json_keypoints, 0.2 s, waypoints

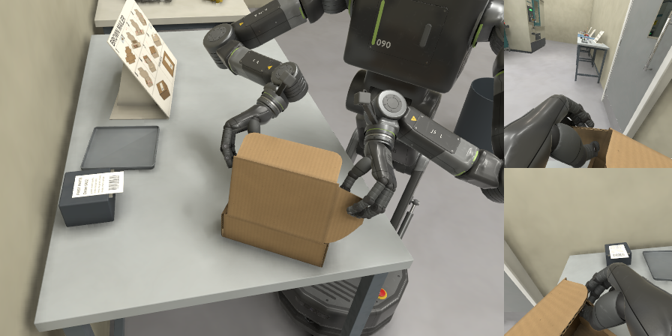R 501 -174 984, 62 38 -68, 56 -83 4, 7, tips 18 38 123, 21 67 127, 5 54 126, -13 51 121, -27 53 109. L 474 74 984, 66 -32 -68, -50 -86 -8, 22, tips 15 -28 124, 21 -65 125, 4 -65 125, -13 -67 121, -30 -65 109. Base. Camera 1062 210 1551, -64 -40 -65, -56 83 4
{"right": {"points": [427.1, -219.9, 1066.3, 493.8, -162.6, 983.5, 509.1, -185.3, 984.7], "thumb": [17.7, 38.3, 123.2], "index": [20.6, 67.1, 127.0], "middle": [4.7, 54.1, 125.5], "ring": [-12.9, 50.8, 121.3], "little": [-27.4, 53.3, 109.0]}, "left": {"points": [395.4, 111.8, 1066.2, 464.0, 55.5, 982.7, 484.9, 91.8, 985.9], "thumb": [15.1, -28.4, 124.2], "index": [20.8, -65.3, 125.4], "middle": [3.7, -65.5, 124.8], "ring": [-13.0, -66.6, 121.3], "little": [-30.2, -65.0, 108.9]}, "base": [0.0, 0.0, 0.000]}

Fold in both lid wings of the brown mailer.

{"right": {"points": [426.8, -218.8, 1066.7, 493.7, -162.0, 983.8, 508.5, -184.1, 984.9], "thumb": [17.5, 37.7, 122.9], "index": [20.9, 67.1, 127.6], "middle": [4.9, 52.9, 125.1], "ring": [-12.9, 50.9, 121.3], "little": [-27.2, 52.9, 109.0]}, "left": {"points": [390.0, 126.5, 1064.1, 455.0, 65.4, 981.1, 479.3, 99.5, 985.7], "thumb": [15.0, -28.3, 124.2], "middle": [3.8, -65.6, 124.8], "ring": [-12.8, -56.4, 117.1], "little": [-27.7, -74.5, 109.9]}, "base": [-0.2, 0.0, 0.000]}
